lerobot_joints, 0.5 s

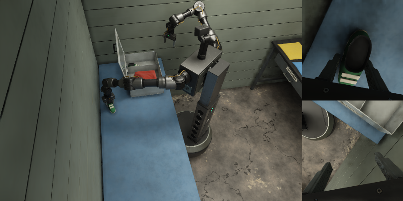R joints 128 23 -118 108 -68 29 76, 499 -185 322, 0 0 -100, 99 10 0, 91. L joints 86 43 -126 40 -60 26 76, 575 589 43, 0 0 -100, -34 -94 0, 52. Torso joints 727. Base. Camera -543 1292 1772, 39 -46 -80, -75 -66 0
{"right_j1.pos": 127.7, "right_j2.pos": 23.1, "right_j3.pos": -118.3, "right_j4.pos": 108.3, "right_j5.pos": -67.7, "right_j6.pos": 28.6, "right_j7.pos": 76.3, "right_grip.pos": 83, "left_j1.pos": 85.6, "left_j2.pos": 42.5, "left_j3.pos": -126.0, "left_j4.pos": 40.3, "left_j5.pos": -60.1, "left_j6.pos": 26.3, "left_j7.pos": 76.2, "left_grip.pos": 48, "t1.pos": 727.0, "forward.pos": 0.0, "left.pos": 0.0, "turn_left.pos": 0.0}

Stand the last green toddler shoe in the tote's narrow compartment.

{"right_j1.pos": 127.7, "right_j2.pos": 23.1, "right_j3.pos": -118.3, "right_j4.pos": 108.3, "right_j5.pos": -67.7, "right_j6.pos": 28.6, "right_j7.pos": 76.3, "right_grip.pos": 83, "left_j1.pos": 85.7, "left_j2.pos": 42.6, "left_j3.pos": -125.9, "left_j4.pos": 40.5, "left_j5.pos": -60.2, "left_j6.pos": 26.2, "left_j7.pos": 76.2, "left_grip.pos": 35, "t1.pos": 727.0, "forward.pos": 0.0, "left.pos": 0.0, "turn_left.pos": 0.0}
